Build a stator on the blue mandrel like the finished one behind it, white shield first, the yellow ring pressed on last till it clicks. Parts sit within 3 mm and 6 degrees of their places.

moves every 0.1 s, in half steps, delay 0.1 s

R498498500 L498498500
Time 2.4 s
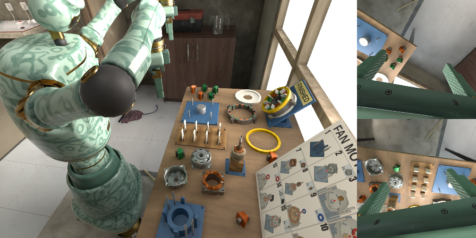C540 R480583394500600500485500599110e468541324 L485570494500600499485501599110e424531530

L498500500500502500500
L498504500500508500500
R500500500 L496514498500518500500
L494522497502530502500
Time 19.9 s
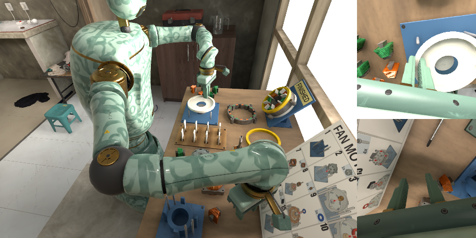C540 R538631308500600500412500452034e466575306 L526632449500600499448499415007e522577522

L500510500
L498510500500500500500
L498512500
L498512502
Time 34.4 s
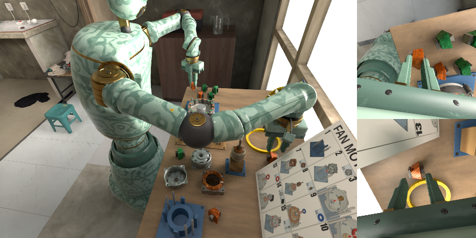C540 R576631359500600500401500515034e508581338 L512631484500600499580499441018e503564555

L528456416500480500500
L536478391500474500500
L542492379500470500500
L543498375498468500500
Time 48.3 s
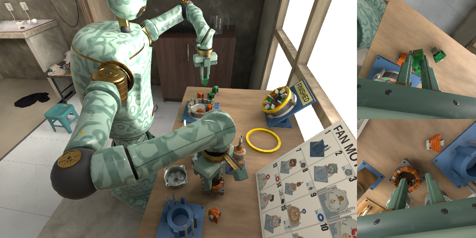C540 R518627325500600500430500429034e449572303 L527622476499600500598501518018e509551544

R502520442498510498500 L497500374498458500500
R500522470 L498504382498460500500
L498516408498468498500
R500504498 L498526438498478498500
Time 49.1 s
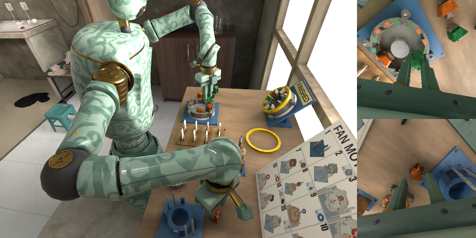C540 R518631311501600500425500434034e446572302 L526628441499600500584501555018e521548510

hold
hold
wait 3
L500498500
L502498502
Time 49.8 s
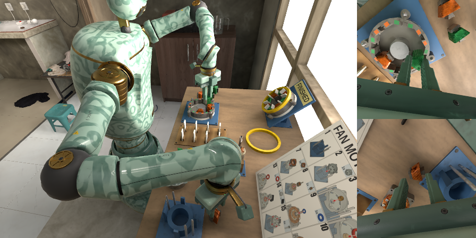C540 R518631311501600500425500434034e446572302 L526628441500600499583501555018e521549510

L504498502
L502500502
L500504502
L500506502
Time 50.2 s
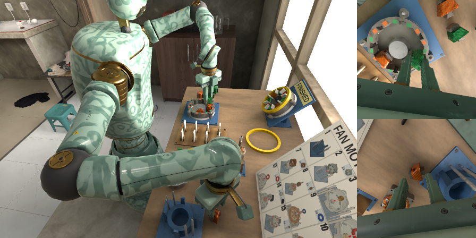C540 R518631311501600500425500434034e446572302 L527628442499600499583501555018e521549510

L500508500
L498510500
L498510500
L498510500
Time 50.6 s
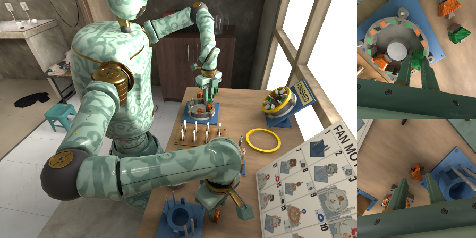C540 R518631311501600500425500434034e446572302 L527631442499600499583501555018e521550510

L500510500
L500510500
L498510500
L498510500
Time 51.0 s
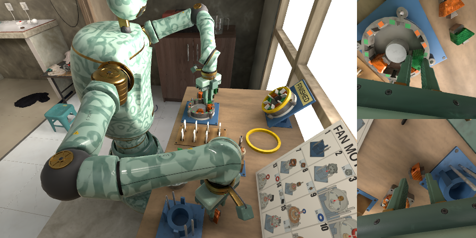C540 R518631311501600500425500434034e446572302 L527633442499600499583501555018e522552510

L498510500
L500510500
L500506500
hold
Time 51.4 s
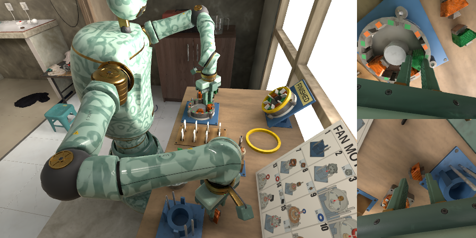C540 R518631311501600500425500434034e446572302 L527636442499600499583501555018e522553509

hold
L498502500500502500510
L498502500498502500506
hold
L500502502
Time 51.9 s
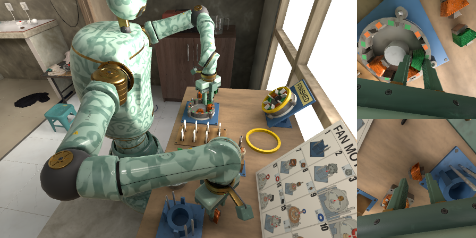C540 R518631311501600500425500434034e446572302 L527636442499600499584501554024e522554509

L500496502
L500482502
L500464506500504500500
L506456526500520500500
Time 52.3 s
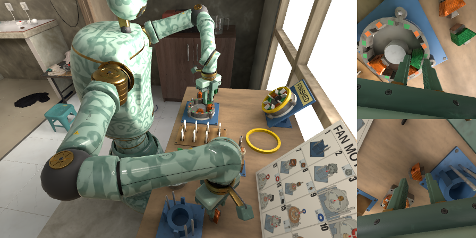C540 R518631311501600500425500434034e446572302 L527633442499600499584501554024e522553510

L513460547500538500510
L519476571502554500500
L522494581502562500500
L519506575500560500500
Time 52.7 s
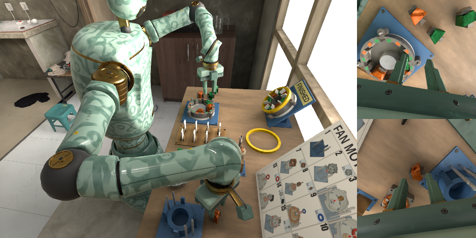C540 R518631311501600500425500434034e446572302 L530627453500600499596501526034e520551520

L516514561500548500500
L511520539502530500500
L505520518502514500500
L502512506
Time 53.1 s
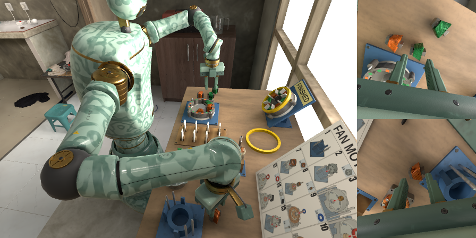C540 R518631311501600500425500434034e446572302 L534630464499600499600501497034e517558533

L498504502500502500500
hold
hold
L500516500500498498492
